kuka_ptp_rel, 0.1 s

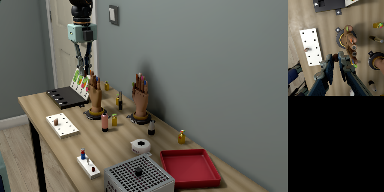R joints -54 44 -21 73 16 66 115, 476 399 219, -1 0 -100, 99 13 -1, 13. Torso joints 402. Base. Camera 65 -604 575, 53 75 -40, 82 -57 3

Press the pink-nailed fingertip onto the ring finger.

PTP_REL {A1 1.28, A2 1.42, A3 -0.22, A4 -3.27, A5 0.34, A6 1.93, A7 0.76}
GRIP(0.0)
